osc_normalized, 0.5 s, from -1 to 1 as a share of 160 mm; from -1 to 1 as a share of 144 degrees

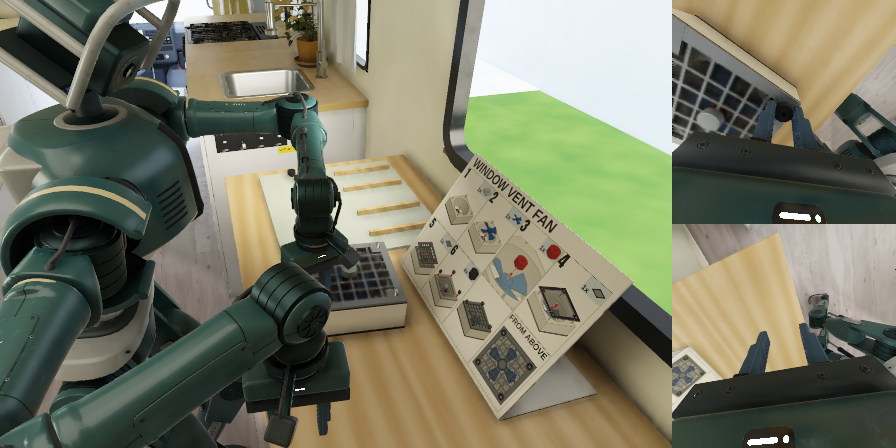R 294 -397 1028, 0 2 -100, -100 2 0, 43. L 352 -97 957, 0 0 -100, -93 -37 0, 23. Base. Camera 281 -722 1543, 14 81 -56, 99 -17 0

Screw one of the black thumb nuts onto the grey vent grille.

[0.000, 0.000, 0.000, 0.000, 0.000, 0.000, 0.23, -0.002, 0.001, -0.001, 0.002, 0.001, -0.058, 0.36, 0.000, 0.000, 0.000]
